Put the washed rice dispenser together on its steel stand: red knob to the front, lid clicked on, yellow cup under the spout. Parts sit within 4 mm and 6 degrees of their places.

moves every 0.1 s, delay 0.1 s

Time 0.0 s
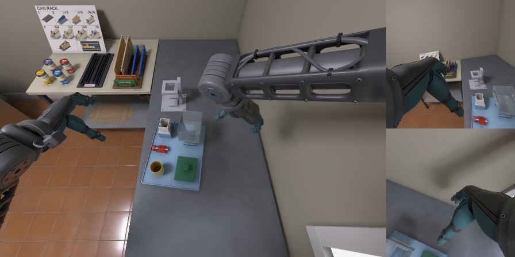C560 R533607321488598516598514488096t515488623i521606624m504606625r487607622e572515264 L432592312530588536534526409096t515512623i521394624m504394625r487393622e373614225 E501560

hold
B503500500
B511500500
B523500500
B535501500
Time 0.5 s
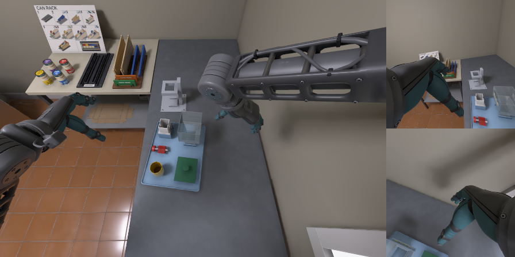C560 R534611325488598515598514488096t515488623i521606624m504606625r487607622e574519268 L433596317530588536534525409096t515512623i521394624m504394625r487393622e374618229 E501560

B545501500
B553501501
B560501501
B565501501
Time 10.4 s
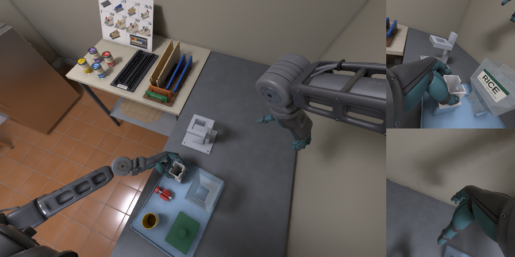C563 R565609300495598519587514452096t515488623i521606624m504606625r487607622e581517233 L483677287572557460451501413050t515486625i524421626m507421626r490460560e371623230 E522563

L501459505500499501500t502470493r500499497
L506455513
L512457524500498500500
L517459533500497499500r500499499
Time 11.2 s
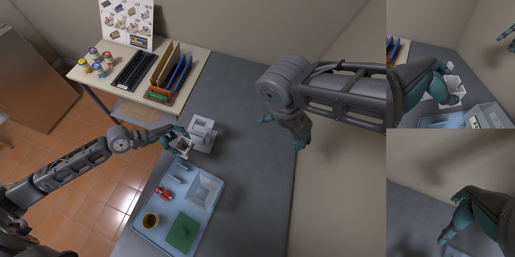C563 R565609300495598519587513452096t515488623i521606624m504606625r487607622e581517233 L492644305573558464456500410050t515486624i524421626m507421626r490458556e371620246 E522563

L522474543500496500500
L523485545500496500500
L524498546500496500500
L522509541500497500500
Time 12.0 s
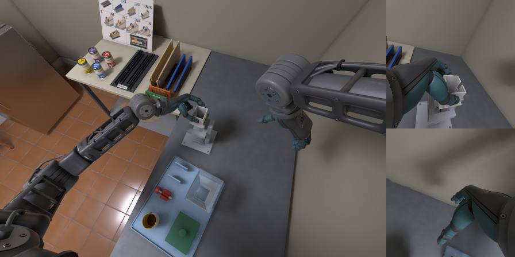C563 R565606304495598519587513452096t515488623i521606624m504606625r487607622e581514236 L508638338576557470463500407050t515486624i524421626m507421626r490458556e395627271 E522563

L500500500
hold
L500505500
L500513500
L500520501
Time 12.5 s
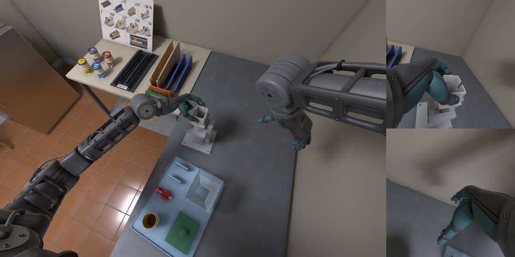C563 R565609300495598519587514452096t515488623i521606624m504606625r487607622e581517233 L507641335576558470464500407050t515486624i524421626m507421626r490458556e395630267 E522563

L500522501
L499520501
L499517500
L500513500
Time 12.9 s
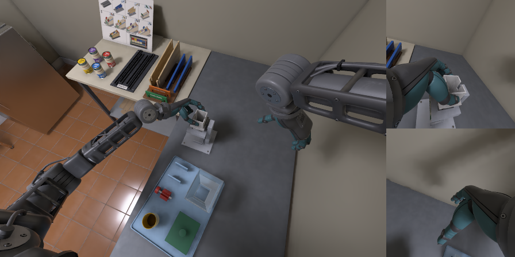C563 R565606304495598519587514452096t515488623i521606624m504606625r487607622e581514236 L508648339576558470463500407050t515486624i524421626m507421626r490458556e397629269 E522563

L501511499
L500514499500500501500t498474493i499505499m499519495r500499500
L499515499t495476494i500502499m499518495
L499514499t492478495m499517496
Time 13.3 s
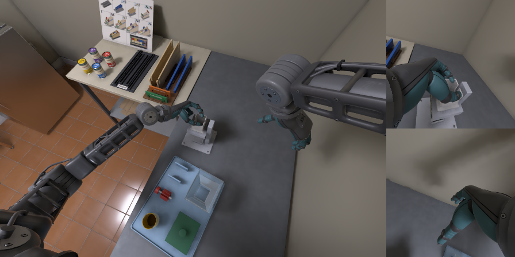C563 R565606304495598519587514452096t515488623i521606624m504606625r487607622e581514236 L508650339576557470463500407036t525480624i522436623m507422626r490457556e397630268 E522563

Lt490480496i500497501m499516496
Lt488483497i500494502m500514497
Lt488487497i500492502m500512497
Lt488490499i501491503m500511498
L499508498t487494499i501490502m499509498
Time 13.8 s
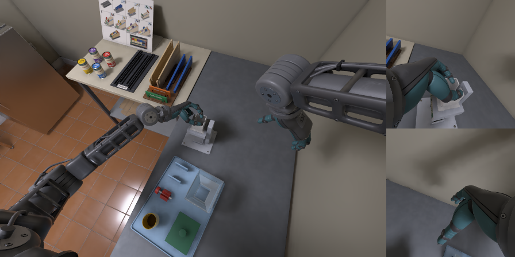C563 R565606304495598519587514452096t515488623i521606624m504606625r487607622e581514236 L508651339577557470463501407033t529479624i523439622m507423626r490457556e397630268 E522563

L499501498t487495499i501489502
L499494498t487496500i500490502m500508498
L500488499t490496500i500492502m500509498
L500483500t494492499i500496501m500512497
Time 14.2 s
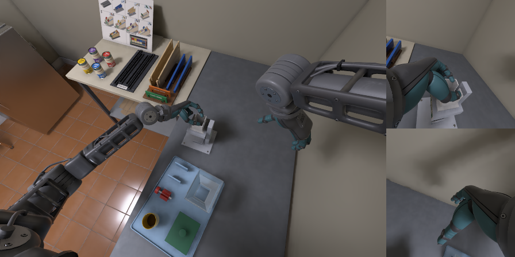C563 R565606304495598519587514452096t515488623i521606624m504606625r487607622e581514236 L508649339576558470463500407037t521479624i523434624m506422626r490457556e397629268 E522563

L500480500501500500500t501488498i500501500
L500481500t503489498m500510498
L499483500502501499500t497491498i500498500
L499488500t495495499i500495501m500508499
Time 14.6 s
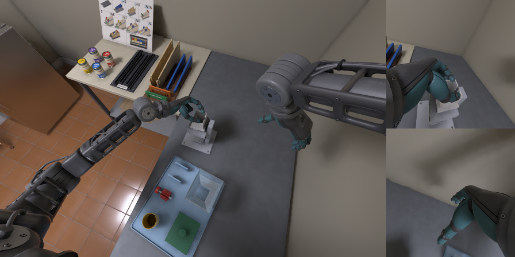C563 R565609300495598519587514452096t515488623i521606624m504606625r487607622e581517233 L507644335576558470463500407037t521480625i523433624m506423626r490457556e395631266 E522563

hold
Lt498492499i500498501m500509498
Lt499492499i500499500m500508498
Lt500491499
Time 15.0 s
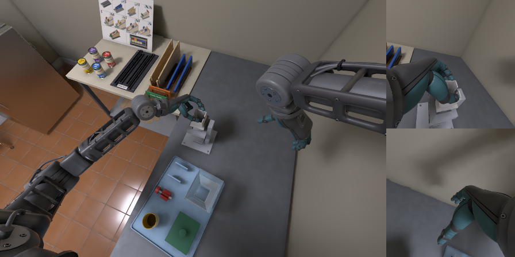C563 R565609300495598519587514452096t515488623i521606624m504606625r487607622e581517233 L507642335576558471463502407041t516482625i523429625m506424626r490457556e395630266 E522563

L501501500499500501500
L502502501497499503500
L503503502495499505500t500490498i500501500
L503504503495499506500
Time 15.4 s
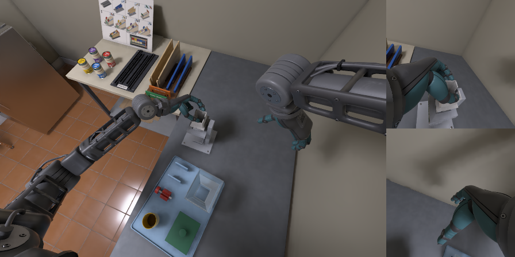C563 R565609300495598519587514452096t515488623i521606624m504606625r487607622e581517233 L507643335575559469463498407041t516482625i523429625m506424626r490457556e395630267 E522563

L502505503495499506500m500508498
L502506502496499505500
L501506501
L501505500t500489498
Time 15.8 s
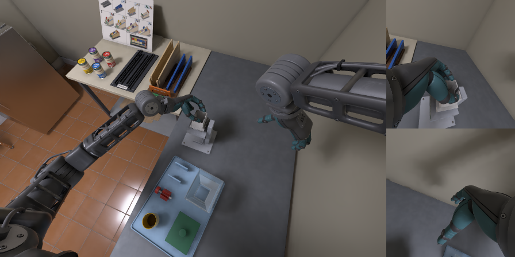C563 R565606304495598519587514452096t515488623i521606624m504606625r487607622e581514236 L509642340570562466465489407041t516482624i523429625m506424626r490457556e399627274 E522563

L500506499
L500506499
L500507500
L500506500
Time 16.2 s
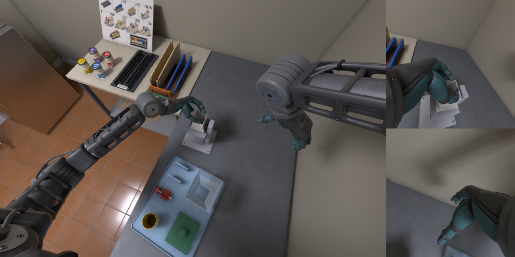C563 R565609300495598519587514452096t515488623i521606624m504606625r487607622e581517233 L508647336571562466465489407041t516482624i523429625m506424626r490457556e398630270 E522563

L500506500
L500506500
L500506500
L500505500
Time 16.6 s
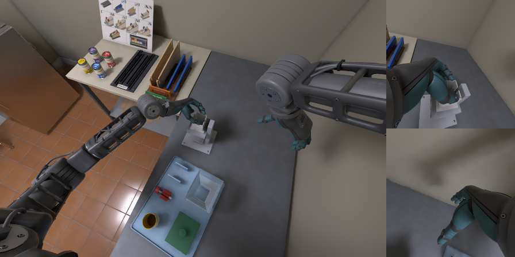C563 R565609300495598519587514452096t515488623i521606624m504606625r487607622e581517233 L508650336571562466465489407041t516482624i523429625m506424626r490457556e398630269 E522563

L500503500
hold
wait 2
Lt500495499i500496500m500503498r500501502
Lt499505500i500488501m501495499r500501505
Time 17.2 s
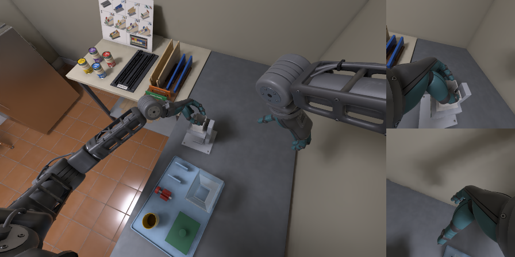C563 R565609300495598519587514452096t515488623i521606624m504606625r487607622e581517233 L508651336571562466465490407041t516482624i523429625m506424626r490457556e399631269 E522563

Lt499511500i500484500m501490499r500504508
Lt499512500m500489500r500502507
Lt499511500m500493500r500501505
Lt500504500r500500503
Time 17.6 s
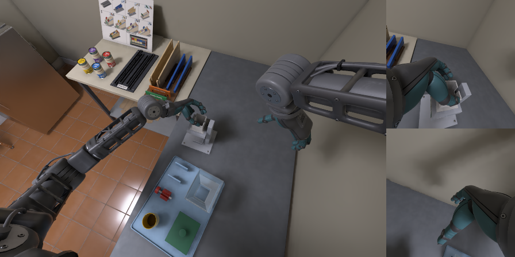C563 R565606304495598519587514452096t515488623i521606624m504606625r487607622e581514236 L509648340571562466465490407061t515491624i523415625m507415625r490460563e399628273 E522563

hold
Lt500499500
Lt500499500
Lt500499500
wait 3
L498498501
L491492505
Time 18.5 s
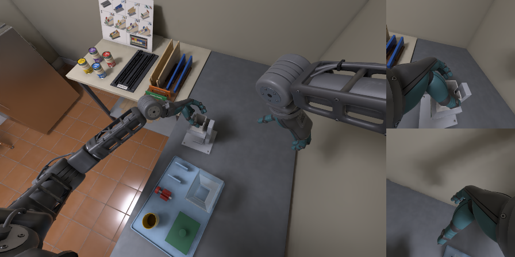C563 R565609300495598519587514452096t515488623i521606624m504606625r487607622e581517233 L508651336571562466465489407067t515494624i523413625m506412625r490460566e398631269 E522563

L482487507500501500500
L471489501
L463497491500501499500
L460511478501502499500
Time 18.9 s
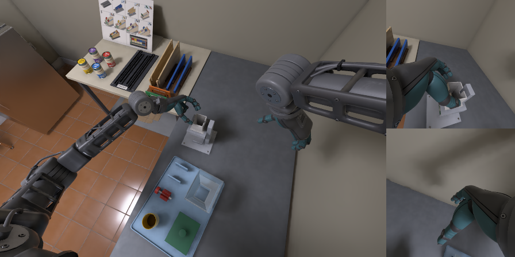C563 R565606304495598519587514452096t515488623i521606624m504606625r487607622e581514236 L500644341570562466464490407067t515494624i523413625m506412625r490460566e394625273 E522563

L461520470501502499500
L462524466501502498500
L462524466501503498500
L462524466501503499500
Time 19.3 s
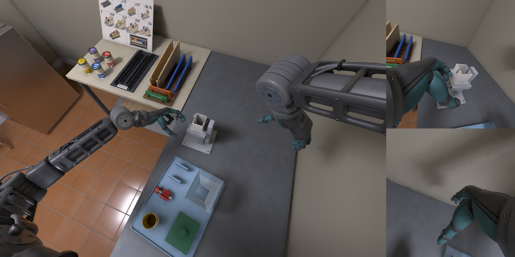C563 R565609300495598519587514452096t515488623i521606624m504606625r487607622e581517233 L481656323571562465461492408067t515494624i523413625m506412625r490460566e374621252 E522563

L463524466501503499500
L464525464501503498500
L465525463501502498500
L467526461501502499500
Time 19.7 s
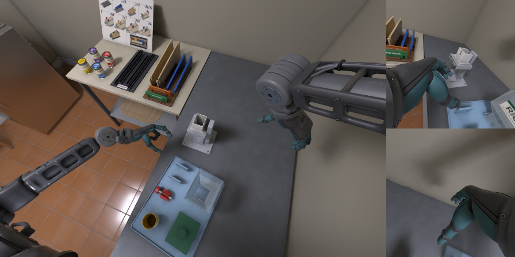C563 R565606304495598519587514452096t515488623i521606624m504606625r487607622e581514236 L469662314570561463458495410067t515494624i523413625m506412625r490460566e368614245 E522563

L470527459502503499500
L474527457502503499500
L477526456501503499500
L480526455501503499500
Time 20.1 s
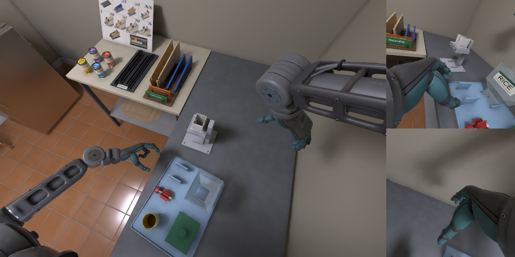C563 R565609300495598519587514452096t515488623i521606624m504606625r487607622e581517233 L456676293570561463455498411067t515494624i523413625m506412625r490460566e366616221 E522563

L484525456502503498500
L490521462
L495515473501502499500
L498507487
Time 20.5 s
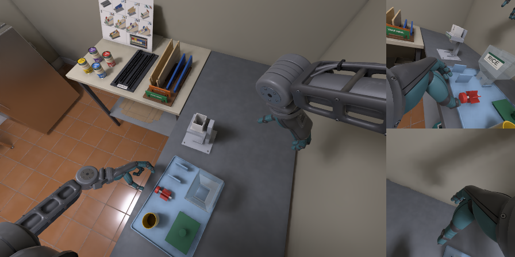C563 R565609300495598519587514452096t515488623i521606624m504606625r487607622e581517233 L450685276570560462453500412067t515494624i523413625m506412625r490460566e370616204 E522563

hold
L500500499
hold
L502502499t500495500i500506500m500505500
L508508496
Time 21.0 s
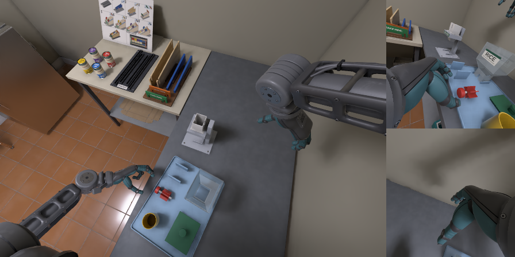C563 R565606304495598519587514452096t515488623i521606624m504606625r487607622e581514236 L450684278570560461451501413067t515494624i523413625m506412625r490460566e371613205 E522563

L515514492t500495500i500506500m500505500
L520517489500500501500t500501500i500501500m500501500
L520516489t500493500i500504501m500504500r500500499
L516513491t500499500i500500501m500501500r500499500
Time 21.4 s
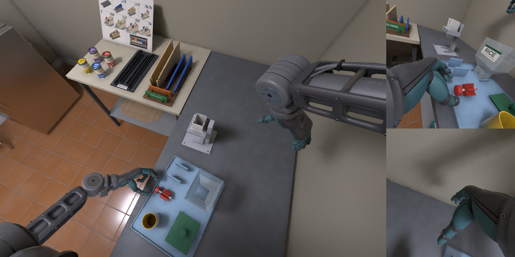C563 R565609300495598519587514452096t515488623i521606624m504606625r487607622e581517233 L455691271570560461451500413056t515489624i523419625m506417625r490460566e373619200 E522563

L512510493t500490499i500505500m500505499r500500499
L506506497t500501500i500499500m500501500r500500501
L502502499t500501500
Lm500498501
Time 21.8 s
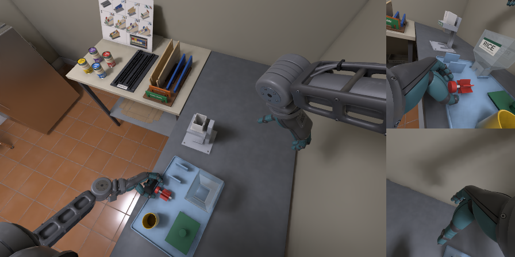C563 R565609300495598519587514452096t515488623i521606624m504606625r487607622e581517233 L460696268569561462451500413047t515483624i523422625m506421625r490460566e376622200 E522563

hold
Lt500495500i500505500m500505500
hold
Lt500495500i500505500
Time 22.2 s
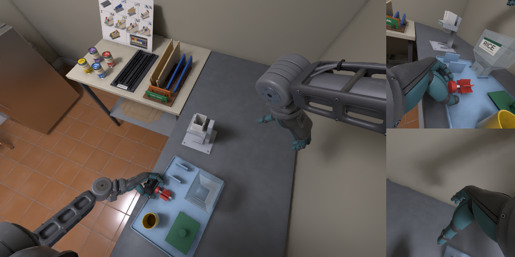C563 R565609300495598519587514452096t515488623i521606624m504606625r487607622e581517233 L460696268569561462451500413048t515485624i523422626m506422625r490460567e376622200 E522563

Lt500496500i500506500m500505500
Lt500496500i500506500m500505500
Lt500496500i500506500m500505500
Lt500496500i500506500m500505500
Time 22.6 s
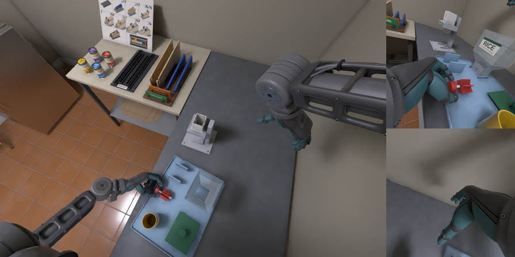C563 R565609300495598519587514452096t515488623i521606624m504606625r487607622e581517233 L460696268569561462451500413036t515479624i523429626m506429625r490460567e376622200 E522563

Lt500496500i500506500m500505500
Lt500496500i500506500m500505500
Lt499500500i500501500m500505500
Li500501499m500505500
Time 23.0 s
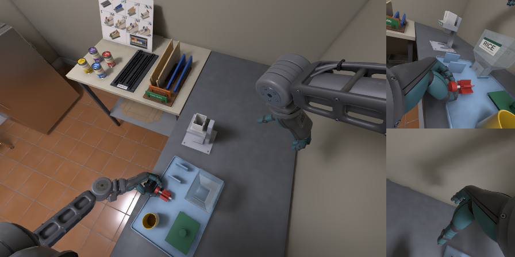C563 R565609300495598519587514452096t515488623i521606624m504606625r487607622e581517233 L460696268569561462451500413028t515477625i524434626m506434625r490460567e376622200 E522563

Lt500497500i500504499m500501500r500500499
Lt501489498i500507499m500502499r500500498
Lt501484497i499508499m500503498r500500497
Lt501486497i499507498m500504498r500500497
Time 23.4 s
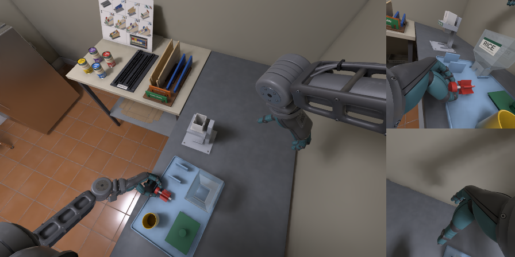C563 R565609300495598519587514452096t515488623i521606624m504606625r487607622e581517233 L460696268569561462451500413026t515477625i524435626m506436626r490460565e376622200 E522563

Lt501486497i499509498m500506498r500500497
L500497500i499510497r500500497
L500487501t502486497r500500497e492492502
L502474505r500500497e486487504
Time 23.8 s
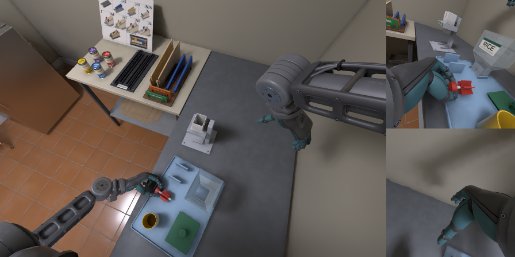C563 R565609300495598519587514452096t515488623i521606624m504606625r487607622e581517233 L460695268569561462451500413025t514476625i524436626m507436625r490460561e376621200 E522563

L507465515500499500500t503485496r500499497e484487513
L513460525500498499500t503484496r500499497e484491522
L517459532500498499500e485494530
L518460535500498500500m499506497r500499498e487496535
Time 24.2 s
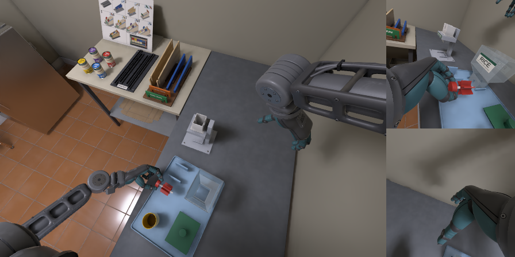C563 R565609300495598519587514452096t515488623i521606624m504606625r487607622e581517233 L464680275570560463453500412025t515476625i525436626m507436625r490459558e370617205 E522563

L518460536500498500500i498510497e490497537
L518460536500498500500t503483496r500499499e493499537
L518461535500498500500m500506498r500499499
L519462535500497499500
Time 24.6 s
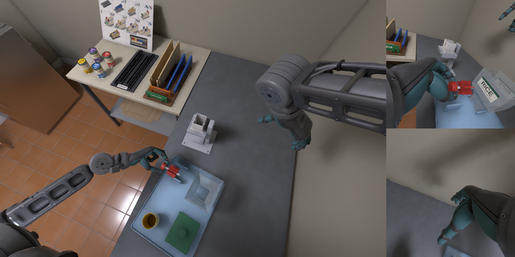C563 R565606304495598519587514452096t515488623i521606624m504606625r487607622e581514236 L472661294571561464455500411025t515476625i524436626m506436625r490458556e366613224 E522563

L520463537500497499500t503482496i498511497
L520465538500497500500
L521468541500497500500
L522473543
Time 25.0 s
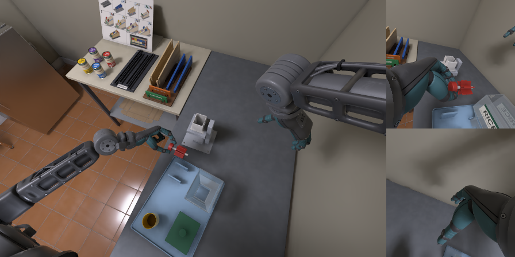C563 R565609300495598519587513452096t515488623i521606624m504606625r487607622e581517233 L480648306573561467458501409025t515476625i524436626m506436625r490457556e367617236 E522563

L524479545500497499500
L525485546500497500500
L526495547500497500500
L524503545500497500500
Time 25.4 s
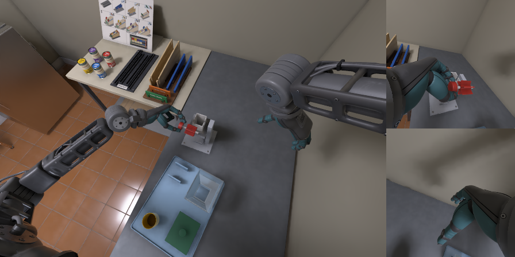C563 R565609300495598519587513452096t515488623i521606624m504606625r487607622e581517233 L490640324574560469462500408025t515476625i524436626m506436625r490457556e377623253 E522563

L520509536
L514510525
L507507513
L502502504501499499500
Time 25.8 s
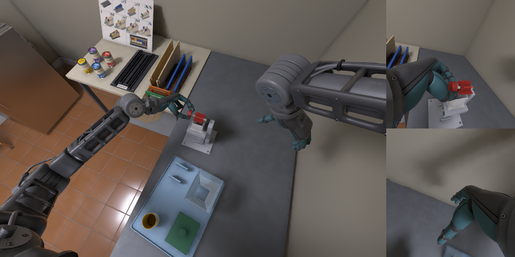C563 R565606304495598519587513452096t515488623i521606624m504606625r487607622e581514236 L498641342574560470463500407025t515476625i524436626m506436625r490457556e391626269 E522563

hold
L499500499500499500500
hold
hold
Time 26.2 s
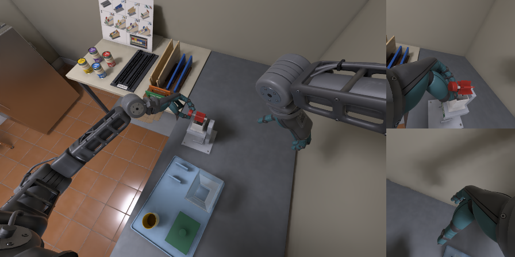C563 R565609300495598519587514452096t515488623i521606624m504606625r487607622e581517233 L497644338575560472464501407025t515476625i524436626m506436625r490457556e390629264 E522563

hold
L500501500
L500508501499500499500
L499515502498500497500
L499519502497499497500
L500517502498499498500i498512496
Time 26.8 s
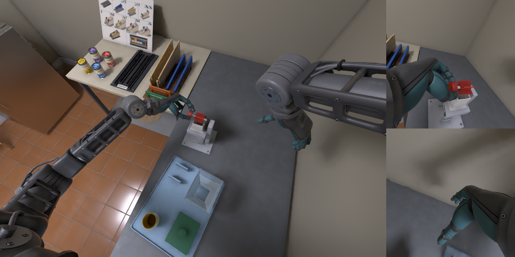C563 R565606304495598519587514452096t515488623i521606624m504606625r487607622e581514236 L498644343576558471464500407025t515476625i524436626m506436625r490457556e391627267 E522563

L500515501
L500512500
L500511500
L500510500
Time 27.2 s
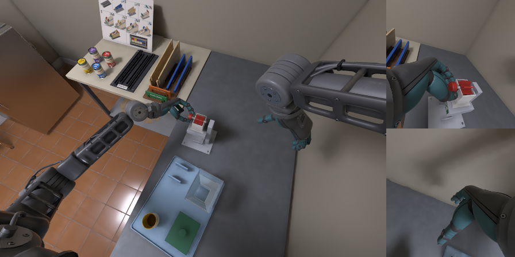C563 R565606304495598519587514452096t515488623i521606624m504606625r487607622e581514236 L498650343577556470465499406025t515476625i524436626m506436625r490457556e393629266 E522563

L500510500
L500509500
hold
hold
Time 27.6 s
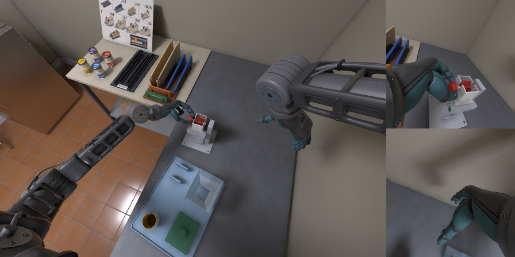C563 R565609300495598519587514452096t515488623i521606624m504606625r487607622e581517233 L497657339577556471465499406025t515476625i524436626m506436625r490457556e393632261 E522563

L500500500
hold
Lt503486497i499509498m500504499
Lt501495499i500503499m500501499
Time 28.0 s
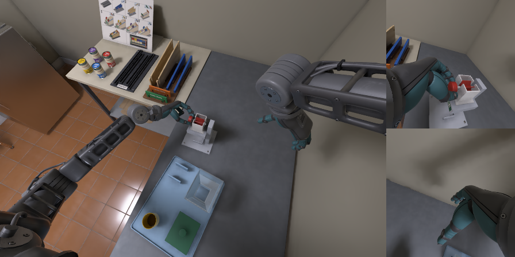C563 R565609300495598519587514452096t515488623i521606624m504606625r487607622e581517233 L497658339577556471465499406025t515476625i524436626m506436625r490457556e393632261 E522563

Lt500501500i500499500m500499500
Lt500503500i499497500m500497500
Lt500505500i499495500m500495500
Lt500515499i500482499m500482500r500502504
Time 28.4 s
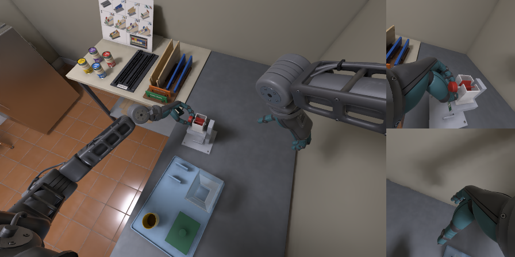C563 R565609300495598519587514452096t515488623i521606624m504606625r487607622e581517233 L497658339577556471465499406030t515478625i524433626m506434625r490457556e393632261 E522563

Li500482499m500482500r500503506
Lt500509500i500487499r500502508
Lt500502500m500495500
Lr500500504
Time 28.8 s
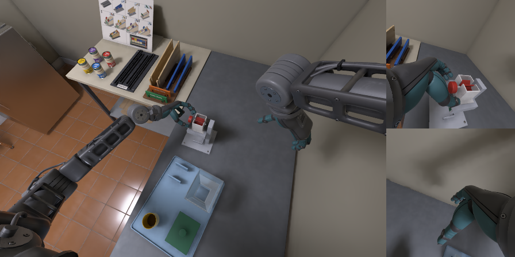C563 R565609300495598519587514452096t515488623i521606624m504606625r487607622e581517233 L497658339577556471465499406061t515492624i523416625m507416625r490460562e393632261 E522563

hold
Lr500500502
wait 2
L499498501
L491493503
